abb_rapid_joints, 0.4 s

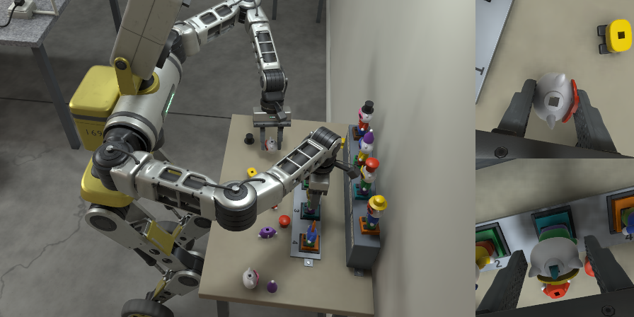R joints 94 19 -97 76 -85 85 -126, 513 -71 93, 0 0 -100, 4 -100 0, 60. L joints 98 53 -111 123 90 -56 -11, 373 127 52, 7 -33 -94, -98 -19 0, 39. Torso joints 350. Base. Camera 432 -844 1110, -11 64 -76, 99 17 0
T_ROB_R: MoveAbsJ [94.4,18.9,-97.1,75.9,-84.5,85.3,-125.6], vmax, fine, tool0;
T_ROB_R: g_MoveTo 60.3;
T_ROB_L: MoveAbsJ [97.9,53.3,-111.0,123.0,89.7,-55.5,-11.1], vmax, fine, tool0;
T_ROB_L: g_MoveTo 38.8;
Set_torso [349.6];
Set_base [0.0,0.0,0.0];

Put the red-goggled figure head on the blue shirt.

T_ROB_R: MoveAbsJ [98.8,19.7,-94.6,76.1,-81.4,90.1,-125.6], vmax, fine, tool0;
T_ROB_L: MoveAbsJ [99.5,38.7,-104.5,113.1,96.5,-59.7,-8.9], vmax, fine, tool0;
T_ROB_L: g_MoveTo 34.5;
Set_base [-0.2,0.0,0.0];
